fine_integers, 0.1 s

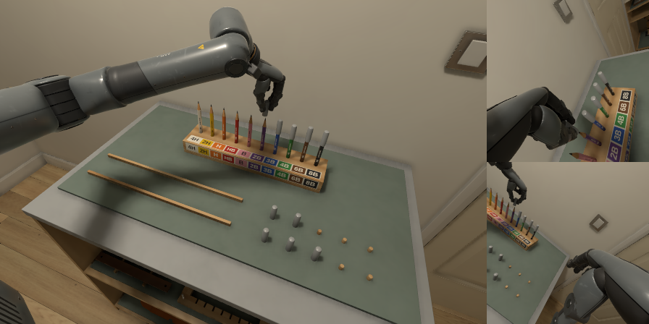R 565 -279 332, 0 1 -100, 92 38 0, 96, tips 17 -13 122, 29 106 123, 6 107 125, -18 107 121. L 700 203 214, 5 3 -100, -96 26 -4, 6, tips 17 -36 124, 24 -58 125, 6 -60 124, -13 -42 59. Base. Camera 209 -131 562, 56 46 -69, 66 -75 4
56522,-27900,33225,-17448,-26099,-81,9600,1684,-1270,12194,2906,10596,12350,560,10699,12461,-1797,10679,12108,69979,20265,21391,-18750,24463,-44,640,1742,-3605,12395,2447,-5806,12527,560,-5984,12449,-1346,-4223,5854,0,0,0

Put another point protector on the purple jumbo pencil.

56485,-27903,33246,-17445,-26100,-84,9600,1682,-1267,12195,2905,10593,12350,560,10697,12462,-1797,10676,12109,70272,20275,21298,-18739,24426,-42,0,1791,-4202,12195,2446,-5384,12404,560,-5695,12343,-1335,-4228,5843,1,1,-4
